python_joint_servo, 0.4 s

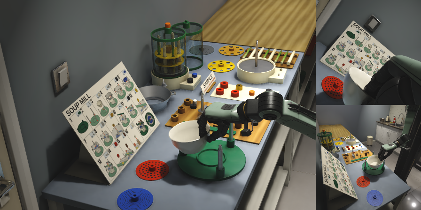R joints -44 -3 127 -41 -78 38, 515 227 165, 39 -5 -92, 92 -4 39, 0, tips 19 48 147, 28 65 150, 8 66 150, -14 51 67. Torso joints 725. Base. Camera -66 1457 1059, 46 -74 -49, -87 -50 -6
arm.servo_j([-0.771, -0.053, 2.211, -0.723, -1.367, 0.657])
arm.gripper.move(0.000)
arm.move_thumb(0.019, 0.048, 0.147)
arm.move_index(0.028, 0.065, 0.150)
arm.move_middle(0.008, 0.066, 0.150)
arm.move_ring(-0.014, 0.051, 0.067)
torso.move(0.725)
base.move(0.000, 0.000, 0.000)

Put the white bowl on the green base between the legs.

arm.servo_j([-0.861, -0.171, 2.129, -1.027, -1.429, 1.044])
arm.move_thumb(0.025, 0.086, 0.127)
arm.move_index(0.026, 0.041, 0.139)
arm.move_middle(0.006, 0.044, 0.137)
